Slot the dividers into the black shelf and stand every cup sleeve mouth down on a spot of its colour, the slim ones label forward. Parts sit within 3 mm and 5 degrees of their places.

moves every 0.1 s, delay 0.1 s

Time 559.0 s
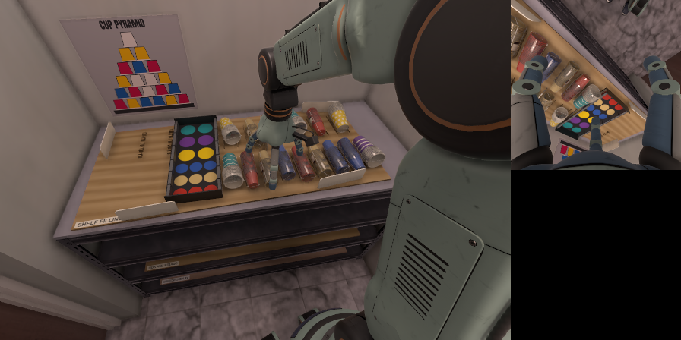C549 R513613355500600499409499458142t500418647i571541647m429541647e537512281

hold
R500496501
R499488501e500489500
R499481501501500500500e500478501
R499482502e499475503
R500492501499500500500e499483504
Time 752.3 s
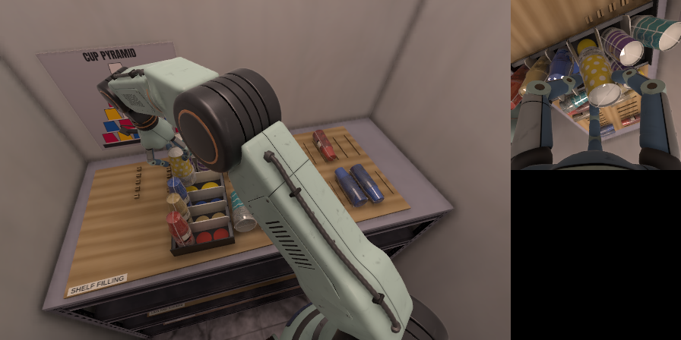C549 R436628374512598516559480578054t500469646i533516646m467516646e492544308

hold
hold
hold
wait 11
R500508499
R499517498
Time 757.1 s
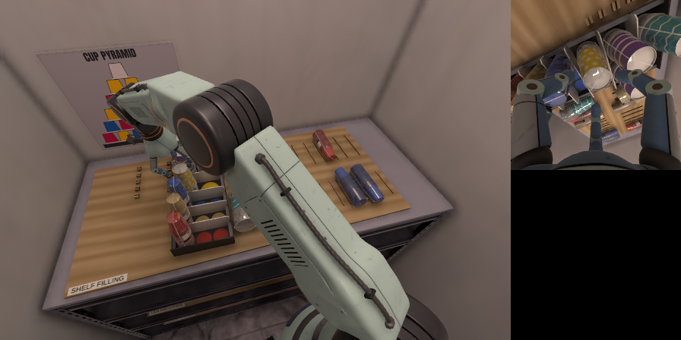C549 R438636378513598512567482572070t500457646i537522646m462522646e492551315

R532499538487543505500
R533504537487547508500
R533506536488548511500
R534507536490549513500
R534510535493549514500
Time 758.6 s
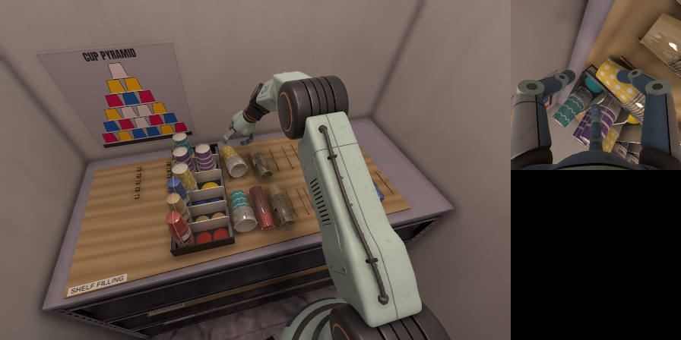C549 R478656428453585524519536409070t500457646i537522646m462522646e525561339

R498504500500500500500
hold
hold
hold
hold
R498505501t500503500i497498500m503498500
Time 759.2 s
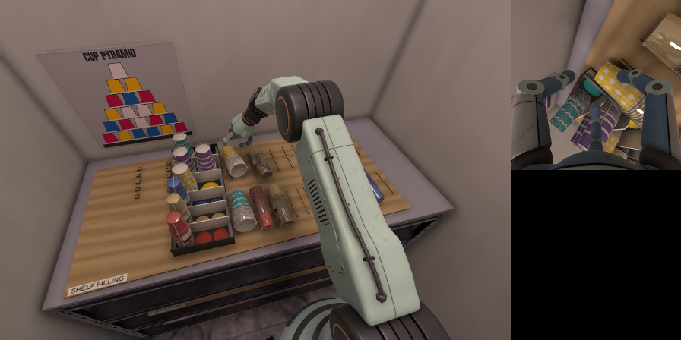C549 R477659428453585524519536409070t500457646i537522646m462522646e525563340

R495510502i496497500m504497500
R492519504t500503500i497498500m503498500
R489524507t500503500i496498500m504498500
R490526506t500501500i500500501m501500500
R492520505
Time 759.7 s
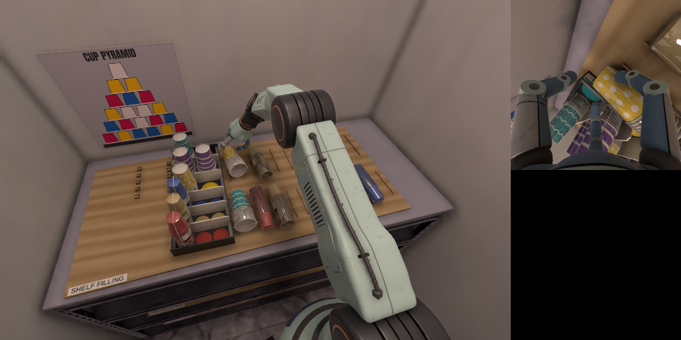C549 R473668430453585523520536409061t500461647i533519646m466519646e522572343

R494514503i501501500
R496509502m499500500
hold
hold
hold
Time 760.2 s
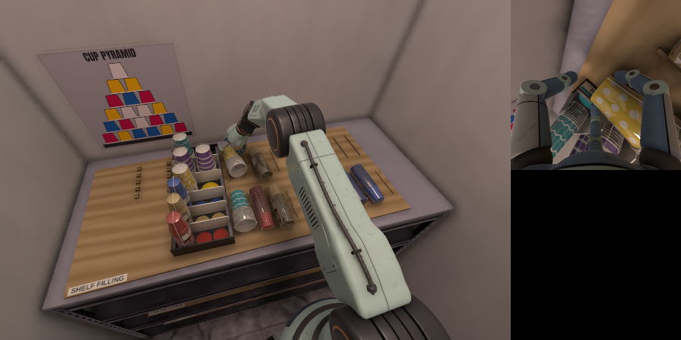C549 R471673432453585524519536409063t500461647i535520647m465519646e521577344

R500501501t500511500m500501500
R500502501500499500500t500503499i496498499m504499499
Rt500505498i492495498m509496498
hold
R500500501t500504499i491495498m510496498
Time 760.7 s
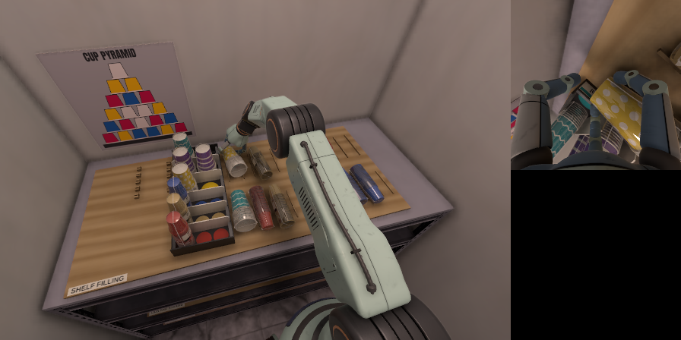C549 R471673432453585523520536409057t500467645i533518646m466518646e521578344

R500500501
Rm509498499
R500499500501499500500m509498499
R500495499501497500500
R501489497501495501500
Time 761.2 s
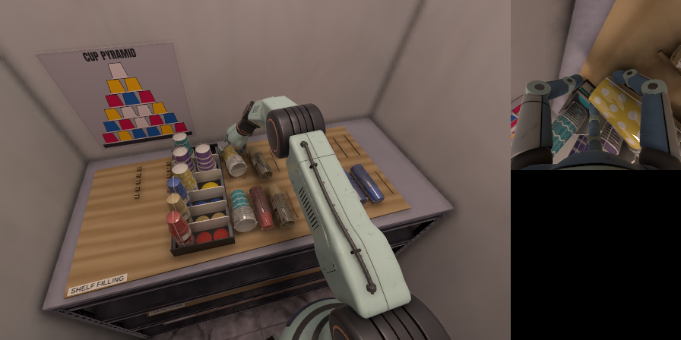C549 R471673432453585523521537409053t500470645i533516646m466516646e521578344

R503479493501491500500
R504469488500488498500
R505462479494482491500
R508461471488477483500
R512466464486478477500
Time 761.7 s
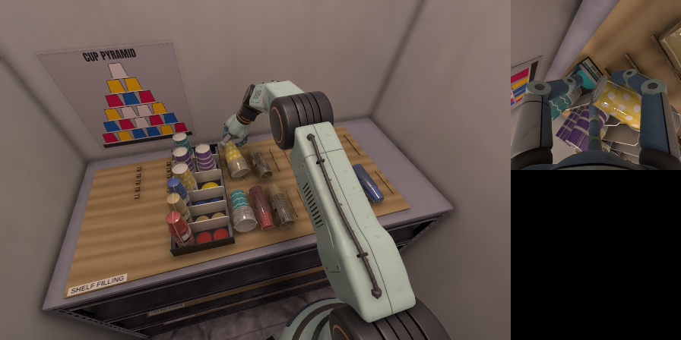C549 R473658424456590508546530416053t500470645i533516646m467515646e522569342

R514473459488481474500
R514475460494486478500
R512474466500492484500
R507463478502495483500
R502454489500496480500
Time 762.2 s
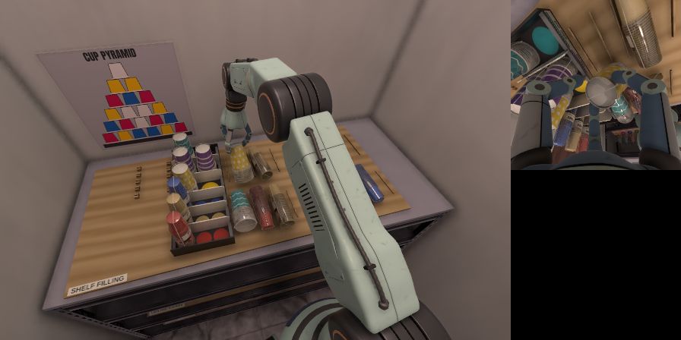C549 R481640404497600491572496431052t500470645i533515646m467515646e515554332

R502458488493497480500
R506466479487499481500
R513479466484500481500
R519489456483500481500
R519496454484500483500
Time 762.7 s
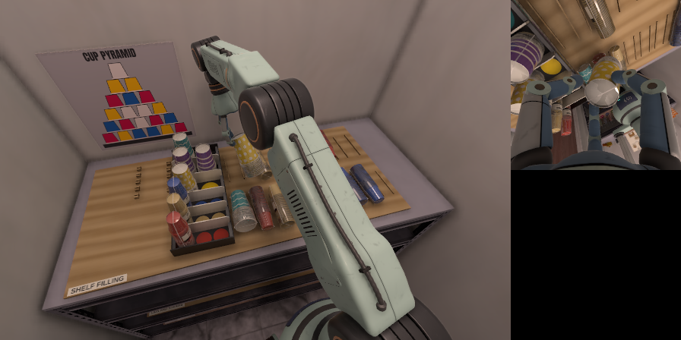C549 R486624391528592473568461437052t500470645i533515646m467515646e509558331

R518499457486501485500
R514499468491501490500
R508499480
R504500490
R501500496499500499500
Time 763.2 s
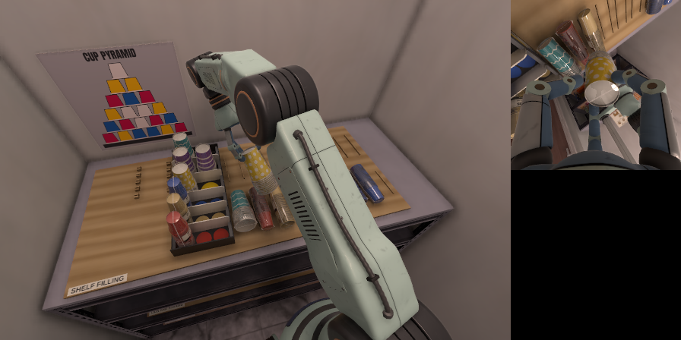C549 R494623374543580459559441445052t500470645i532515646m467515646e508551326

hold
hold
hold
hold
hold
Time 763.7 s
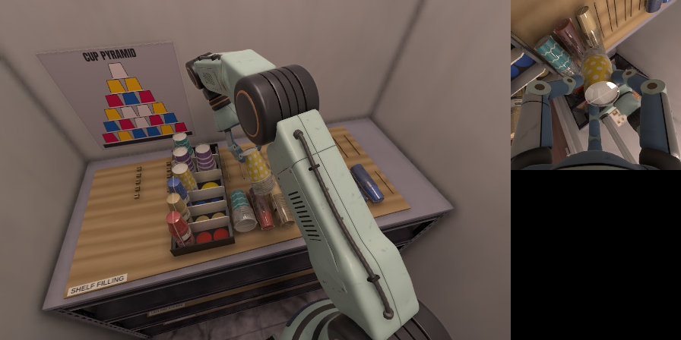C549 R494623373544580459558440445052t500470645i532515646m467515646e508550326

hold
hold
hold
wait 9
R495500502
R488500504501499501500
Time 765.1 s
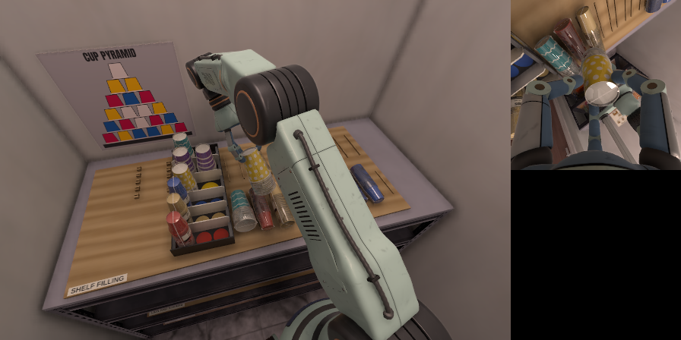C549 R494623373544580459558440445052t500470645i532515646m467515646e508550326

R478498506505497505500
R468494507509495510500
R458490505514491518500
R453489505519487526500
R454493506520486530500
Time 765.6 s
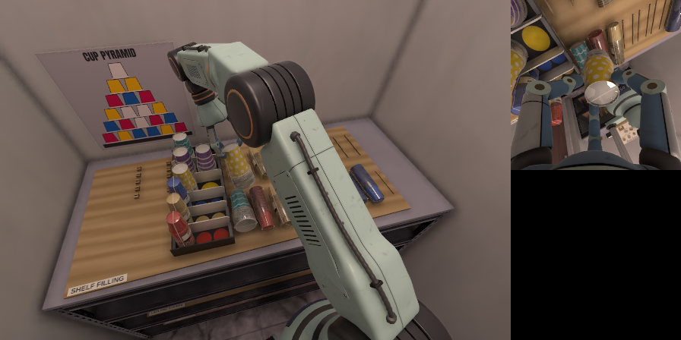C549 R474620377524595482578470445052t500470645i532515646m467515646e507542318

R459500509518487529500
R465507511512491520500
R473512511506495510500
R484514508
R495513503
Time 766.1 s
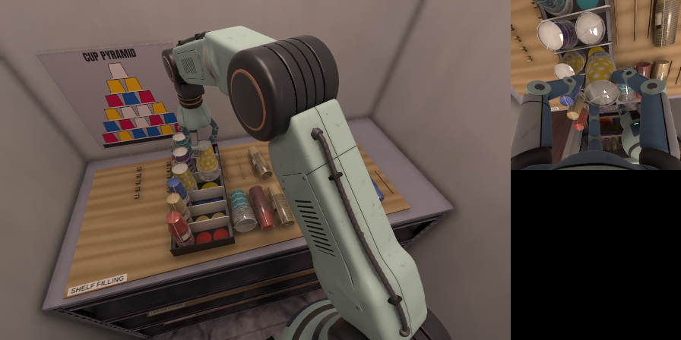C549 R457624383496600501589504455052t500470645i532515646m467515646e508536313

R500509500
R501506499500500501500
hold
hold
hold
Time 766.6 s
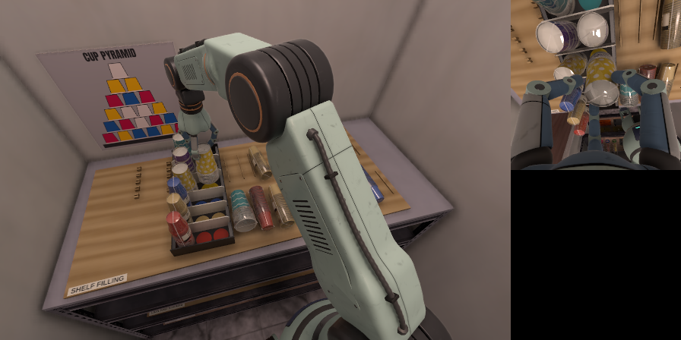C549 R456627383495600501589505455052t500470645i532515646m467515646e507538314

hold
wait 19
R499508500
R498516500
R497522500
R497523499
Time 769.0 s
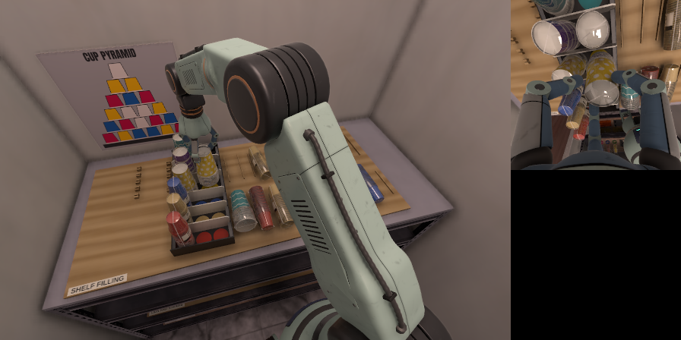C549 R455632383495600501589505455052t500470645i532515646m467515646e507539315

R497523499
R498521500
R499518500
R500514500
R500510500
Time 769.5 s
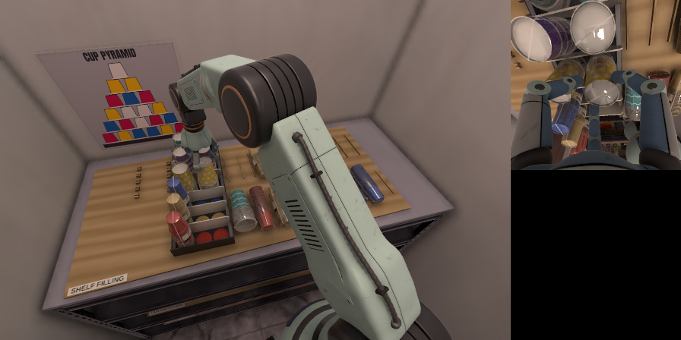C549 R454644383495600501589505455052t500470645i532515646m467515646e504544318

R500505501
R500502500
R500501500
R500501500
hold
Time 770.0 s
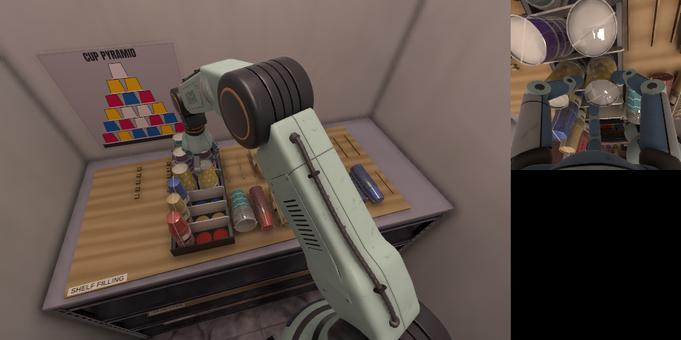C549 R454646383495600501589505455052t500470645i532515646m467515646e504545318

hold
hold
hold
hold
R500501500t500499501i492499499
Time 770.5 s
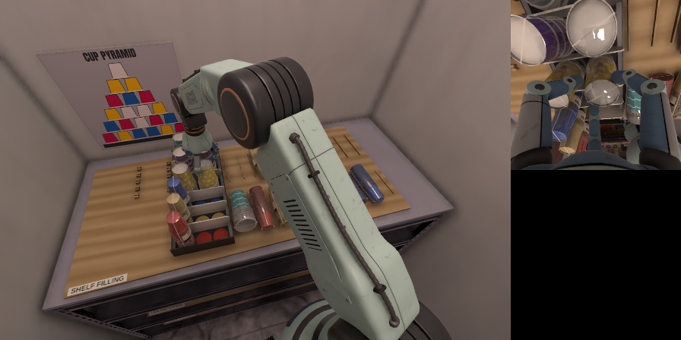C549 R454646383495600501589505455052t500470645i532515646m467515646e504545319

R500502500t500496501i495501499m505501499
R499502501t500491501i501504500m499504500
Rt500488501i504506500m496506500
Ri505506501m496506501
Rm496505501
